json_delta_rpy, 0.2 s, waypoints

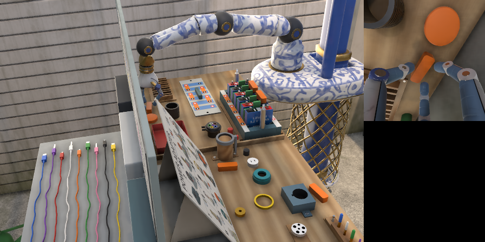R 721 105 34, 7 -1 -100, 99 -13 7, 41, tips 0 -29 147, 25 14 147, -24 14 147. Base. Camera 785 1513 838, -12 -83 -54, -98 18 -5

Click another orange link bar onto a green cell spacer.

{"arm": {"position": {"x": 0.2, "y": 0.2, "z": -12.3}, "rotation": {"roll": 0.0, "pitch": -0.2, "yaw": 0.0}, "grip": 0.22, "thumb": {"thumb_x": 0.0, "thumb_y": 5.1, "thumb_z": 0.0}, "index": {"index_x": -5.1, "index_y": -3.0, "index_z": 0.0}, "middle": {"middle_x": 4.9, "middle_y": -2.9, "middle_z": 0.0}}, "base": {"forward": -0.1, "left": -0.1, "turn_left": 0.0}}
